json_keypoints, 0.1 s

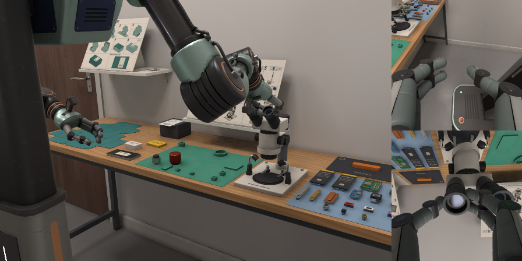R 498 -378 273, 71 -9 -70, 12 99 0, 28, tips 0 -25 144, 12 20 145, -12 20 145. L 213 92 207, 0 -88 -47, -100 0 -1, 30, tips 0 24 145, 12 -23 146, -12 -23 146. Base. Camera -585 -734 532, 84 48 -27, 49 -87 -3
{"right": {"points": [412.9, -367.0, 357.1, 495.5, -401.3, 273.5, 501.2, -353.9, 273.4], "thumb": [0.0, -24.8, 144.0], "index": [11.5, 19.7, 144.7], "middle": [-11.5, 20.3, 145.1]}, "left": {"points": [213.3, 198.2, 262.7, 188.5, 92.2, 206.4, 238.1, 92.0, 206.9], "thumb": [0.0, 24.0, 145.2], "index": [11.5, -22.9, 146.5], "middle": [-11.5, -22.7, 146.4]}, "base": [0.0, 0.0, 0.000]}

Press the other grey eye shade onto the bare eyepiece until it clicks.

{"right": {"points": [420.7, -368.6, 347.5, 503.1, -395.6, 262.8, 507.1, -362.7, 262.8], "thumb": [0.0, 11.2, 126.3], "index": [11.5, -6.3, 134.3], "middle": [-11.5, -6.8, 134.6]}, "left": {"points": [217.0, 197.9, 262.5, 191.6, 91.9, 206.3, 241.9, 91.7, 206.4], "thumb": [0.0, 23.7, 145.1], "index": [11.5, -22.6, 146.5], "middle": [-11.5, -23.3, 147.2]}, "base": [0.2, 0.0, 0.000]}
